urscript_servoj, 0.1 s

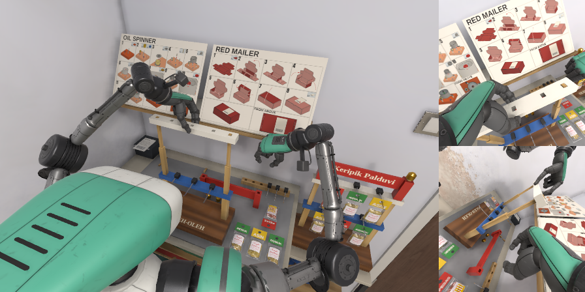R joints 71 63 -15 99 106 -99 -46, 462 -313 345, 32 3 -95, 22 97 11, 15, tips 15 26 124, 15 69 125, 7 43 74, -10 40 66, -21 39 60. L joints 119 17 -58 82 84 -94 59, 477 -56 457, -8 -31 -95, -97 26 0, 28, tips 15 -24 124, 23 -67 125, 7 -67 125, -10 -42 56, -22 -41 51. Torso joints 230. Base. Camera -146 -213 841, 80 8 -59, 12 -99 3
servoj([1.2368, 1.1028, -0.2544, 1.7225, 1.8462, -1.7354, -0.8001]) # right
rq_move(215) # right
set_thumb([0.015, 0.026, 0.124]) # right
set_index([0.015, 0.069, 0.125]) # right
set_middle([0.007, 0.043, 0.074]) # right
set_ring([-0.010, 0.040, 0.066]) # right
set_little([-0.021, 0.039, 0.060]) # right
servoj([2.0774, 0.2965, -1.0166, 1.4253, 1.4695, -1.6477, 1.0259]) # left
rq_move(180) # left
set_thumb([0.015, -0.024, 0.124]) # left
set_index([0.023, -0.067, 0.125]) # left
set_middle([0.007, -0.067, 0.125]) # left
set_ring([-0.010, -0.042, 0.056]) # left
set_little([-0.022, -0.041, 0.051]) # left
set_torso([0.230])
set_base([0.000, 0.000, 0.0000])

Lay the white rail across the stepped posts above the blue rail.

rq_move(216) # right
set_thumb([0.015, 0.027, 0.124]) # right
set_index([0.015, 0.068, 0.125]) # right
set_middle([0.006, 0.043, 0.074]) # right
set_little([-0.022, 0.039, 0.059]) # right
servoj([2.0011, 0.3431, -1.0305, 1.5417, 1.4383, -1.6120, 1.0693]) # left
rq_move(220) # left
set_thumb([0.018, -0.050, 0.116]) # left
set_index([0.022, -0.054, 0.122]) # left
set_middle([0.006, -0.054, 0.120]) # left
set_ring([-0.011, -0.042, 0.056]) # left
